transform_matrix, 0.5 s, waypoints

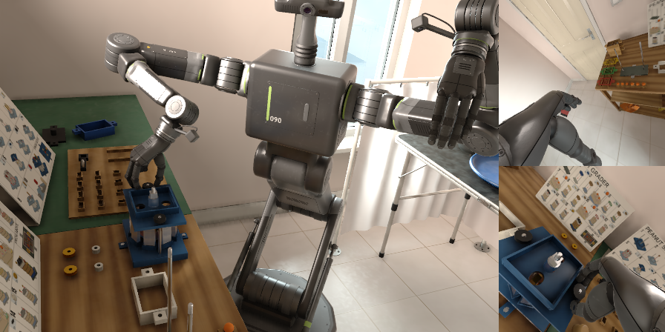R 403 -274 133, 0 -1 -100, 83 -56 0, 35, tips 15 22 124, 24 71 125, 6 71 125, -10 40 66, -22 38 59. L 420 396 477, 0 0 -100, -100 0 0, 96, tips 15 12 123, 21 -106 124, 4 -106 125, -13 -107 122, -28 -104 102. Base. Camera 1345 380 816, -82 -32 -47, -40 91 8
right matrix: 0.558 0.830 -0.003 0.403 0.830 -0.558 -0.008 -0.274 -0.009 0.002 -1.000 0.133; gripper: 0.035; thumb: 0.015 0.022 0.124; index: 0.024 0.071 0.125; middle: 0.006 0.071 0.125; ring: -0.010 0.040 0.066; little: -0.022 0.038 0.059
left matrix: 0.001 -1.000 -0.001 0.420 -1.000 -0.001 0.001 0.396 -0.001 0.001 -1.000 0.477; gripper: 0.096; thumb: 0.015 0.012 0.123; index: 0.021 -0.106 0.124; middle: 0.004 -0.106 0.125; ring: -0.013 -0.107 0.122; little: -0.028 -0.104 0.102
base: 0.000 0.000 0.000

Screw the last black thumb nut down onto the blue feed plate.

right matrix: 0.561 0.828 -0.002 0.403 0.828 -0.561 -0.007 -0.274 -0.007 0.002 -1.000 0.133; gripper: 0.023; thumb: 0.014 0.025 0.125; index: 0.024 0.064 0.125; middle: 0.006 0.062 0.125; ring: -0.010 0.040 0.065; little: -0.021 0.039 0.059
